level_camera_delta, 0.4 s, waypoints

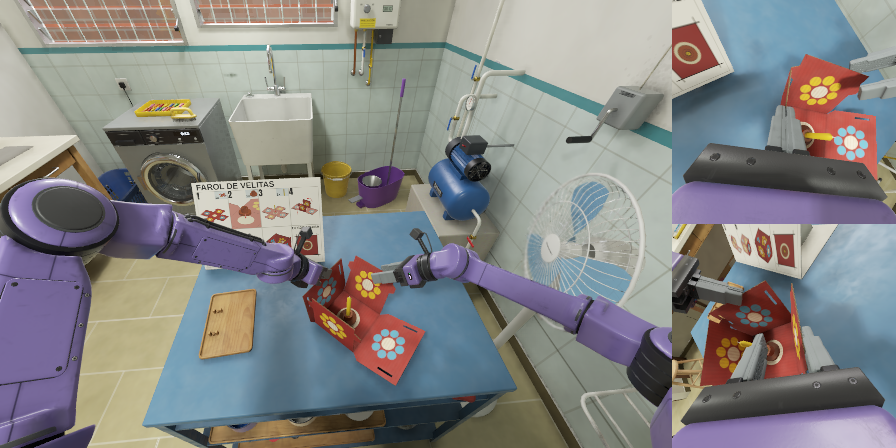R 128 600 449, -74 60 30, 58 34 74, 50. L -29 601 453, 50 75 43, 78 -16 -61, 1. Base. Camera 1518, 0 67 74, 100 0 0

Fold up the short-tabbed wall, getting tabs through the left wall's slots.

R469489460499499500499 L500500501500499500499 B500500500
